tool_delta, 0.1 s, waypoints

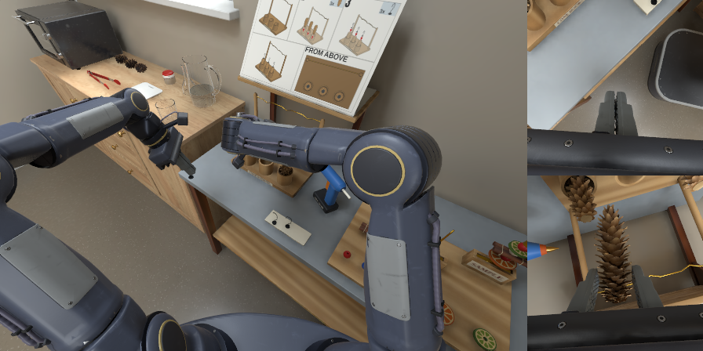R 45 437 557, 45 56 69, -75 -17 64, 40. L -210 477 459, 41 91 3, 6 0 -100, 2. Base. Camera 650, 0 74 67, 100 0 0

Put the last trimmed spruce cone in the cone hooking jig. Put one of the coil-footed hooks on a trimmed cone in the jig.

R523534535491482482490 L501500500499500500499 B500500500
